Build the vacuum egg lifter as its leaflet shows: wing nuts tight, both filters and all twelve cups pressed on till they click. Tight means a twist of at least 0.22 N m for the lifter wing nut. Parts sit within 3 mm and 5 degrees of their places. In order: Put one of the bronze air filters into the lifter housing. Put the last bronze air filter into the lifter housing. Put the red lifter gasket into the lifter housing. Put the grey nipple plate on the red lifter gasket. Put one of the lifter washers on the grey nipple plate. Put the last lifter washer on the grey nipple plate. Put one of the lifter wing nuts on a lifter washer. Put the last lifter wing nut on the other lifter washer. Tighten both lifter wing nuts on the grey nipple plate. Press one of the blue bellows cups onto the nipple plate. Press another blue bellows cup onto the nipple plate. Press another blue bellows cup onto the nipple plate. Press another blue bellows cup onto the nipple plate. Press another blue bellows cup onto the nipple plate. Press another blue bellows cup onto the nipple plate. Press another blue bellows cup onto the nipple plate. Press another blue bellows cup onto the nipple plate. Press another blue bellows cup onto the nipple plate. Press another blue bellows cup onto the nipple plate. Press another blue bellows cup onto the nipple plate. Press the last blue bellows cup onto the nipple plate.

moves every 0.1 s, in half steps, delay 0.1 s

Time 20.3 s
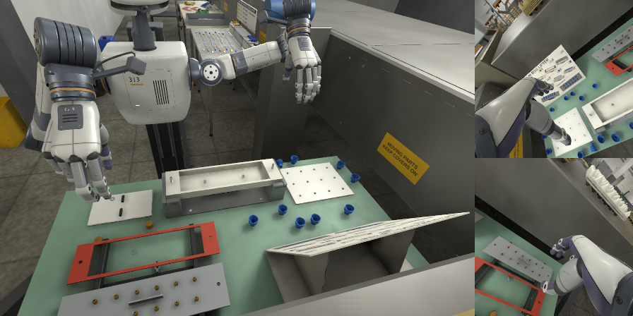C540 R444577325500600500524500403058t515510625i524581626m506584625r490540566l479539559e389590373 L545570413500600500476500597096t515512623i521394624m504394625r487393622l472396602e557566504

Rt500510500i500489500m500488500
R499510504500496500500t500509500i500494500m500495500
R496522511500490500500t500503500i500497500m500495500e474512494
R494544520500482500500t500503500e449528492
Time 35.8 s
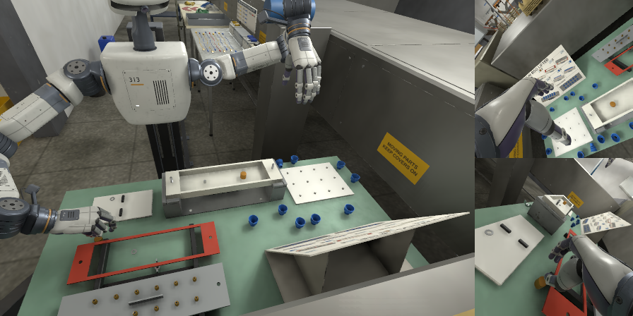C540 R408657348522597510589475539030t515525624i524569625m506570626r490540566l479539560e322614388 L545570413500600500477500597096t515512623i521394624m504394625r487393622l472396602e557566504

hold
R498496499497498503500
R493492497494494508500
R487486497492488516500
R481482496489482523500
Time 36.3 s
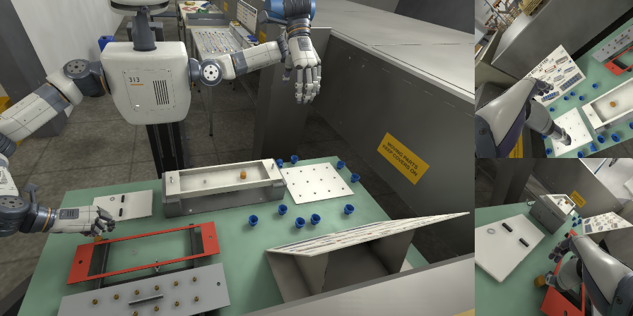C540 R408657347520598509588478541030t515525624i524569625m506570626r490540566l479539560e322613388 L545570413500600500477500597096t515512623i521394624m504394625r487393622l472396602e557566504

R478478495486480526500
R479482497486480526500
R485502499492486518500
R494522499
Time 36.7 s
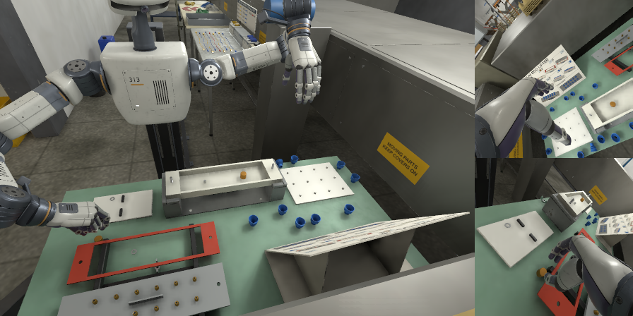C540 R403653346502600501584498554030t515525624i524569625m506570626r490540566l479539560e324608385 L545570413500600500476500597096t515512623i521394624m504394625r487393622l472396602e557566504

R498522499
R500510500
R500502500498500500500
hold
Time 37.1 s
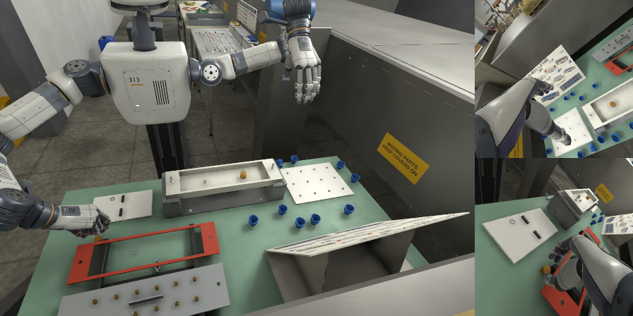C540 R402656346500600501583500556030t515525624i524569625m506570626r490540566l479539560e325608384 L545570413500600500477500597096t515512623i521394624m504394625r487393622l472396602e557566504

hold
R503508497
R506518492
R506530492
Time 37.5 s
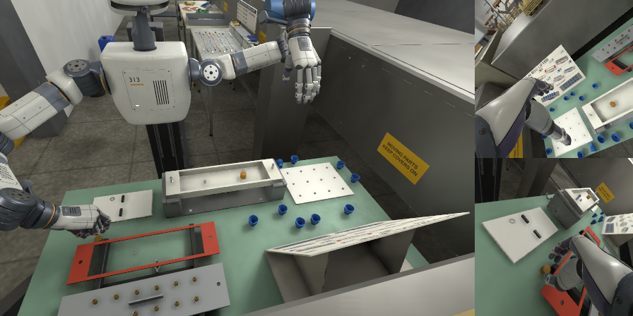C540 R403657346500600500583500556030t515525624i524569625m506570626r490540566l479539560e326608384 L545570413500600500477500597096t515512623i521394624m504394625r487393622l472396602e557566504

R504536493500500498500
R503536497
R501528498
R500516500m500499500e500500500
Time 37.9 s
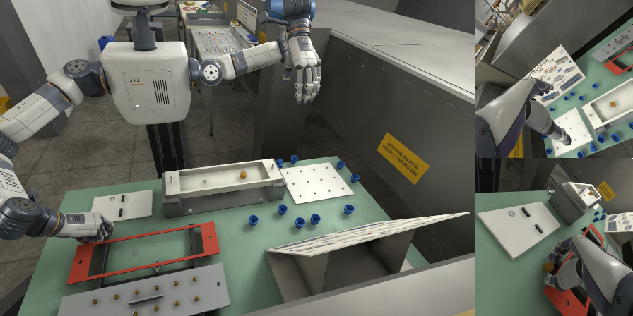C540 R403664345500600500583500556030t515525624i524569625m506570626r490540566l479539560e327611384 L545570413500600500477500597096t515512623i521394624m504394625r487393622l472396602e557566504

hold
hold
Rt500505500i500494500m500493499
Rt500511500i500488500m500488499
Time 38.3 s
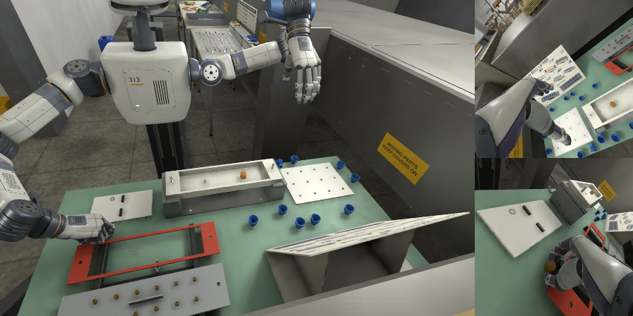C540 R403665345500600500583500556030t515525624i524569625m506570626r490540566l479539560e328611384 L545570413500600500477500597096t515512623i521394624m504394625r487393622l472396602e557566504

Rt500504500i500496500m500497499
Rt500506499i499498499m500495499r500500499l500501499
Rt501512496i499495498m499493497r500500497l501500497
Rt502515495i499492497m499490496l501500497
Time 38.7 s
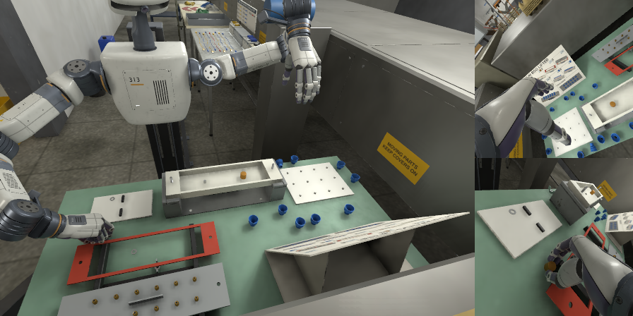C540 R403665345500600500583500556017t515532624i524563625m507565626r490540565l478539559e327611384 L545570413500600500477500597096t515512623i521394624m504394625r487393622l472396602e557566504

Rt502515495i499491497m499490496r500500497l501501497
Ri498490497m499489496r500500497l501501497
Rt502514495m499489496
Rt502515495i498490497r500500497l500500498
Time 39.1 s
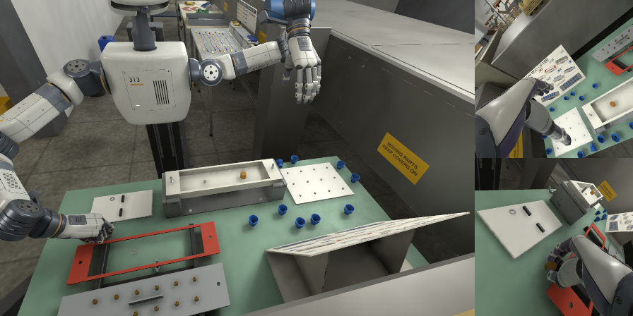C540 R403665345500600500583500556014t515534623i524562625m506564625r490540561l479540555e328611384 L545570413500600500476500597096t515512623i521394624m504394625r487393622l472396602e557566504

Rl500500498
Rm500489496r500501497l500500498
R499492496
R499478496l500501498
R504450499
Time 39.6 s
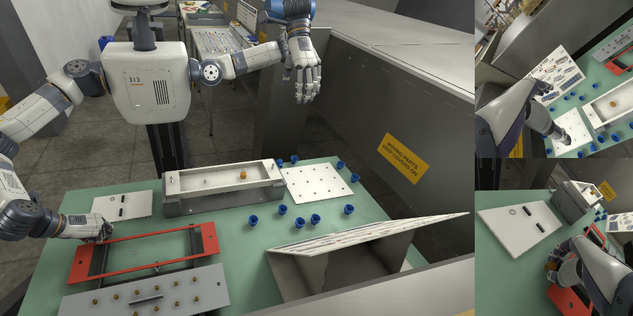C540 R403665345500600500583500556013t515534623i524562625m507563626r490540558l479540553e327611384 L545570413500600500476500597096t515512623i521394624m504394625r487393622l472396602e557566504

R511420504500500500500t502516495r500501499
R524398513
R539394526t501511497i499494498m499493497r500501499l500501499e510458483
R561404539r500501499e518462481
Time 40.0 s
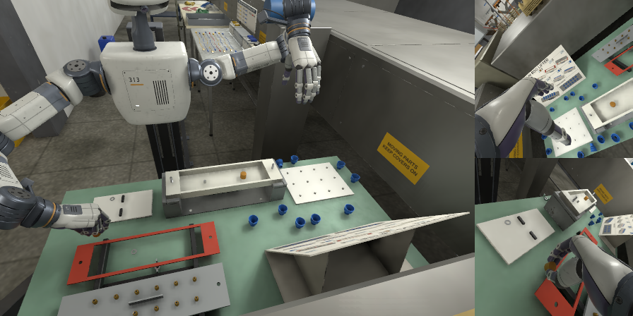C540 R405654345500600500583500556013t515533624i524561625m507562625r490541557l478541551e327607383 L545570413500600500477500597096t515512623i521394624m504394625r487393622l472396602e557566504

R577424549e530470479
R590450559r499501499e543484475
R599470563e550492476
R602486564e558500476
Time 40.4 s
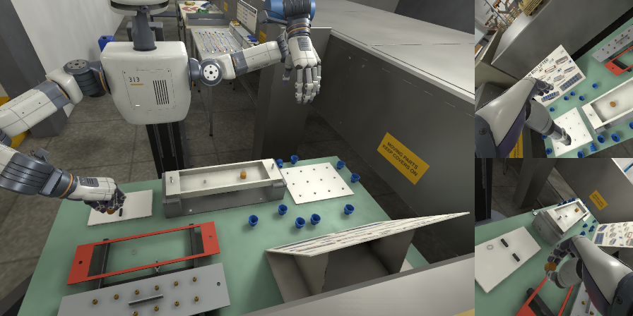C540 R419636355500600500583500556014t515533624i524561625m506562625r490542556l478542550e333601379 L545570413500600500476500597096t515512623i521394624m504394625r487393622l472396602e557566504

R604494566e564500477
R604498566t502513496e569500478
R606500567t501512496e579502479
R604500566t501514495i499494498m500493497e584502482
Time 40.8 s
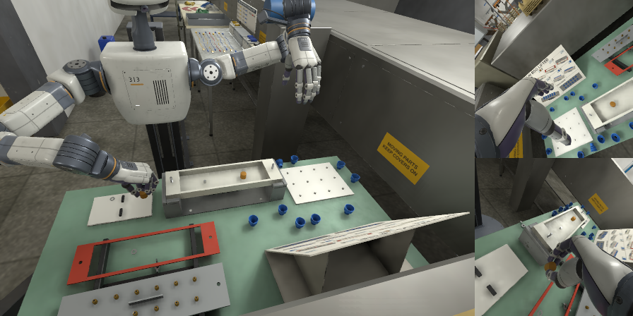C540 R440634368500600500583500556014t515533624i524561625m506562625r490543555l478542550e345600374 L545570413500600500476500597096t515512623i521394624m504394625r487393622l472396602e557566504

R604500566t502516495i499493498m500492497e585500486
R602500566t502518494i498492497m500491496e590494489
R604500566e595494494
R597506563i498491497m500490496e590496499
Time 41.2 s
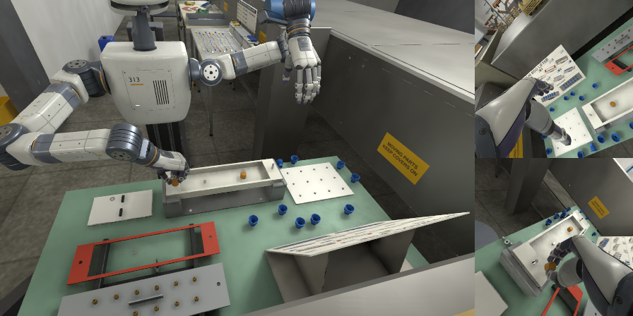C540 R460634381500600500583500556013t515533624i524561625m506562625r490543555l478542550e363600371 L545570413500600500477500597096t515512623i521394624m504394625r487393622l472396602e557566504

R590516557t501518494e585502504
R565528540
R531536519
R507532504
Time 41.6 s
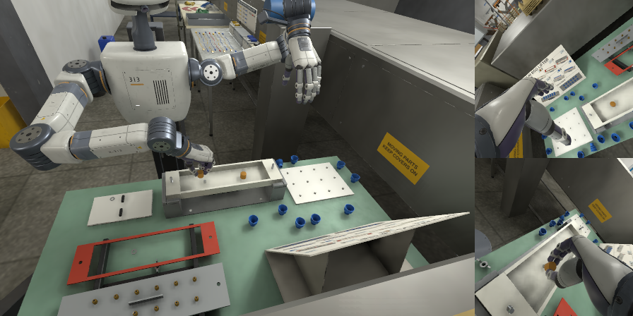C540 R478637392500600500583500556013t515533624i523561625m506562625r490543555l478542550e379600372 L545570413500600500476500597096t515512623i521394624m504394625r487393622l472396602e557566504

Rt501512496i499494498m500493497
hold
R500500500
hold
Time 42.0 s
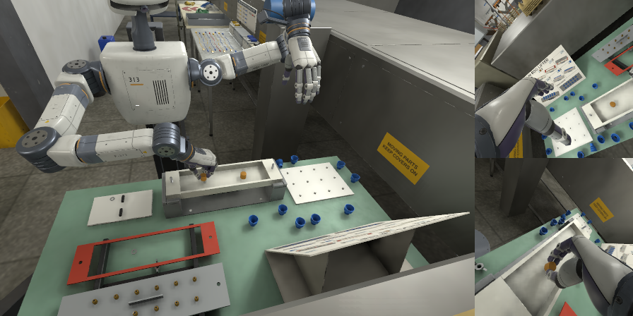C540 R479641393500600500583500556014t515533624i523561625m506562625r490543555l478542550e380602372 L545570413500600500477500597096t515512623i521394624m504394625r487393622l472396602e557566504

R500502500
R502506500
R504510501
R506512501
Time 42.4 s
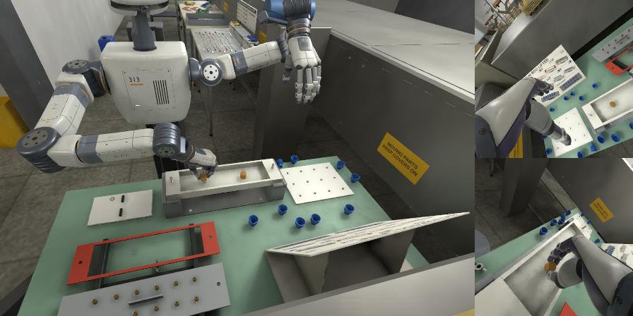C540 R479641393500600500583500556014t515533624i523561625m507562625r490543555l478542550e380603372 L545570413500600500476500597096t515512623i521394624m504394625r487393622l472396602e557566504

R506514499
R504514499
R502514500
hold
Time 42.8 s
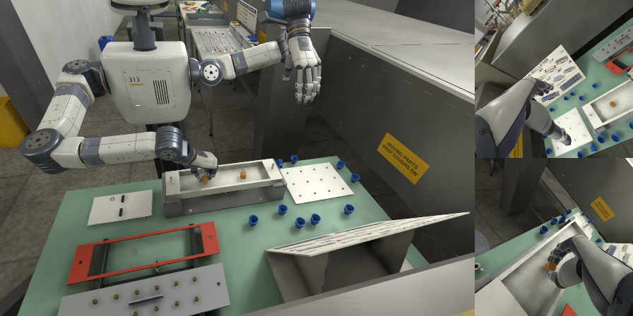C540 R480644393500600500583500556014t515533624i523561625m507562625r490543555l478542550e381604373 L545570413500600500477500597096t515512623i521394624m504394625r487393622l472396602e557566504

hold
hold
R500506500t501519494i499492498m499491496r500500501l500500501
R500510500t503530487i498486495m499485493l501500501
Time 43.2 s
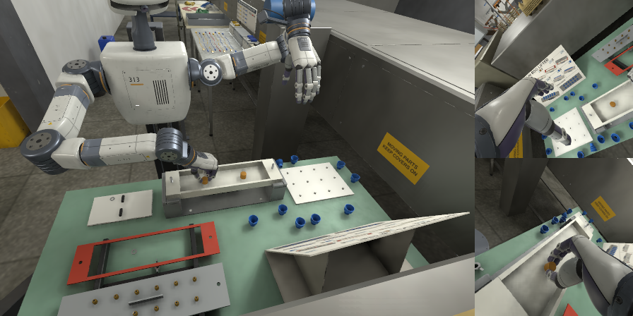C540 R480645393500600500583500556014t515532624i523561625m507562625r490543555l478542550e381605373 L545570413500600500477500597096t515512623i521394624m504394625r487393622l472396602e557566504

R500510500t504538481i497482493m499481491
R500510500t504538480
R500514500m498481490
R500520500r500501499
